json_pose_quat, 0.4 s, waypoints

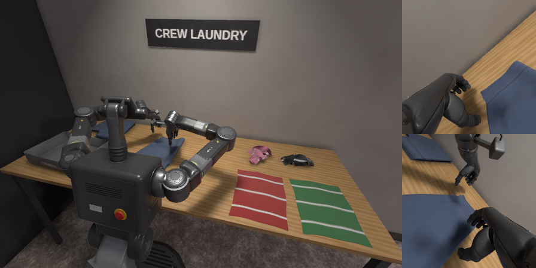R 516 -12 117, -3 3 -100, 92 39 -1, 64, tips 15 7 124, 21 86 125, 4 86 126, -12 87 122, -27 89 109. L 666 155 103, -2 -4 -100, -99 13 1, 67, tips 15 -6 125, 21 -88 125, 4 -88 125, -13 -89 122, -27 -88 110. Base. Camera -394 -418 733, 84 19 -50, 23 -97 2
{"right": {"position": [0.516, -0.012, 0.117], "rotation": [0.020, -0.553, -0.833, -0.007], "gripper": 0.064, "thumb": [0.015, 0.007, 0.124], "index": [0.021, 0.086, 0.125], "middle": [0.004, 0.086, 0.126], "ring": [-0.012, 0.087, 0.122], "little": [-0.027, 0.089, 0.109]}, "left": {"position": [0.666, 0.155, 0.103], "rotation": [0.019, 0.659, -0.752, 0.008], "gripper": 0.067, "thumb": [0.015, -0.006, 0.125], "index": [0.021, -0.088, 0.125], "middle": [0.004, -0.088, 0.125], "ring": [-0.013, -0.089, 0.122], "little": [-0.027, -0.088, 0.110]}, "base": [0.000, 0.000, 0.000]}

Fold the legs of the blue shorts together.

{"right": {"position": [0.616, -0.016, 0.099], "rotation": [0.033, -0.552, -0.833, -0.006], "gripper": 0.066, "thumb": [0.015, 0.006, 0.124], "index": [0.021, 0.088, 0.125], "middle": [0.004, 0.087, 0.126], "ring": [-0.012, 0.088, 0.122], "little": [-0.027, 0.091, 0.108]}, "left": {"position": [0.677, 0.125, 0.083], "rotation": [0.032, 0.573, -0.819, 0.006], "gripper": 0.071, "thumb": [0.015, -0.002, 0.125], "index": [0.021, -0.091, 0.125], "middle": [0.004, -0.091, 0.125], "ring": [-0.013, -0.091, 0.122], "little": [-0.028, -0.092, 0.109]}}
